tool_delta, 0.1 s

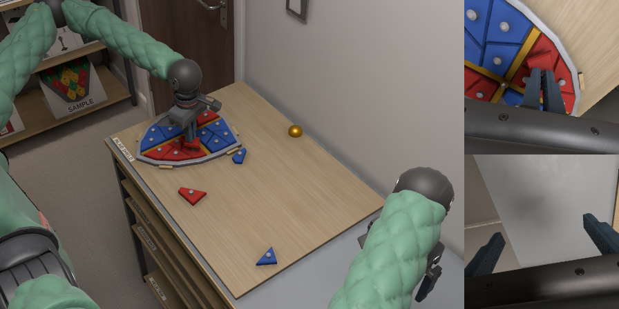R 286 812 522, 0 100 0, -59 0 81, 110. L -130 998 1094, 0 100 -1, -57 -1 -82, 6. Base. Camera 1084, -1 70 71, 100 1 0

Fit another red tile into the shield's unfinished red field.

R500500500 L458459500501500479494
